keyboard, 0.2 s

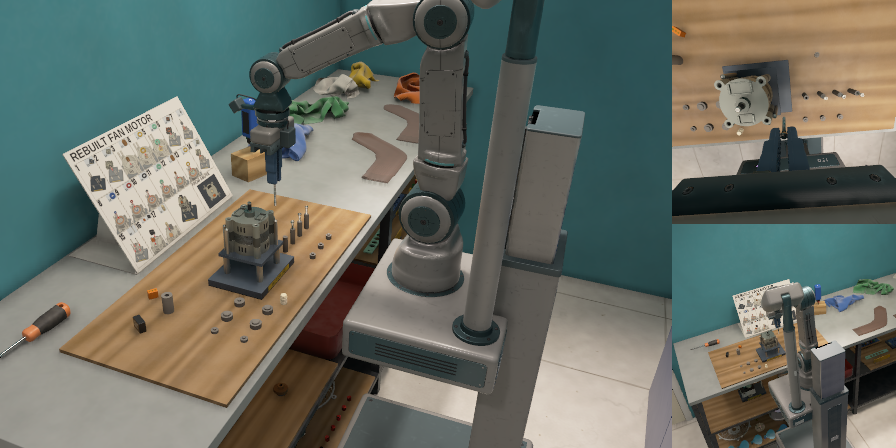R -118 600 1267, 0 100 -1, 38 0 92, 8. Base. Camera 827, 1 49 87, 100 -2 0

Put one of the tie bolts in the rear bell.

> a4 r16 s16 x8
